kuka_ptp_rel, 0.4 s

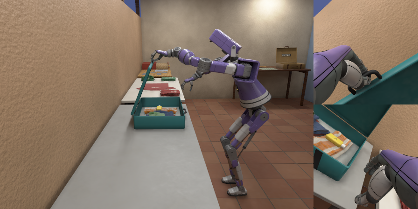R joints 72 91 -64 131 35 -46 64, 450 -326 178, 17 0 -98, 98 0 17, 62, tips 15 8 124, 21 85 125, 4 86 125, -13 87 121. L joints 124 9 -75 61 21 -58 63, 776 1 507, 71 0 -71, -71 0 -71, 0, tips 15 -41 124, 19 -51 124, 5 -51 123, -12 -52 122. Torso joints 431. Base. Camera 681 1952 683, 3 -96 -28, -100 -3 -2

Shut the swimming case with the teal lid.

R: GRIP(62.6)
L: PTP_REL {A1 -3.35, A2 6.38, A3 -0.54, A4 17.43, A5 -6.14, A6 -8.47, A7 6.58}
